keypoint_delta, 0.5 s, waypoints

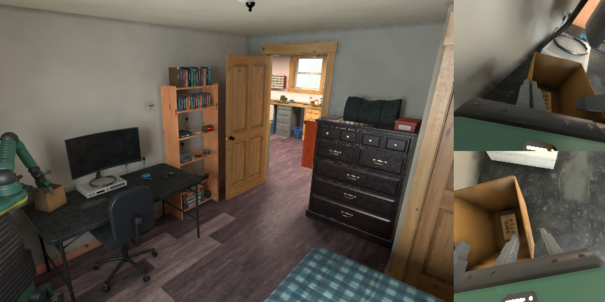R -1446 1031 1996, 10 94 32, 96 0 -29, 48. L -1584 1023 2049, 25 56 79, 96 0 -30, 4. Base. Camera 1185, 0 31 95, 100 -1 0

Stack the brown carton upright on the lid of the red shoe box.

R500506502 L500500501498501498506501496 B500500500
